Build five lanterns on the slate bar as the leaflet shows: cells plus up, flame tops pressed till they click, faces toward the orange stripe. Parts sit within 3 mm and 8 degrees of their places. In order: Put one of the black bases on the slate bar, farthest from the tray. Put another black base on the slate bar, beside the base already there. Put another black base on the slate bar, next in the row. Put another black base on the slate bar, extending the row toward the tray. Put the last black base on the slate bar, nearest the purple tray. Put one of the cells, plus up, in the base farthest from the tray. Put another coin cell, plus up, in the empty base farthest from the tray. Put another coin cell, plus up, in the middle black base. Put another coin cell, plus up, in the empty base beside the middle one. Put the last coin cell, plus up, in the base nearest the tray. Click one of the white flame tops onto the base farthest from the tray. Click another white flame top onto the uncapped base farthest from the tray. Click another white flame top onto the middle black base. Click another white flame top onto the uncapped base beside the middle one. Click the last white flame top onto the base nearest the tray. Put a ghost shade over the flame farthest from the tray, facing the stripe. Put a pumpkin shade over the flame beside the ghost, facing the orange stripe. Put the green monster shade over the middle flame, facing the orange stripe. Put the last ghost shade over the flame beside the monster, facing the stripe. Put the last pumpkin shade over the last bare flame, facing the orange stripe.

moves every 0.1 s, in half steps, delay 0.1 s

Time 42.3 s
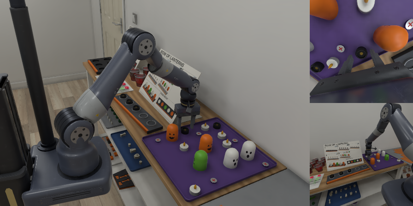C529 R541682509501600499403500476053e487569473

hold
hold
R499498498502500499474
hold
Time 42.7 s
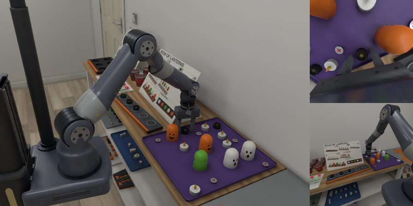C529 R541684509501600499403501476053e488570474

hold
hold
hold
hold
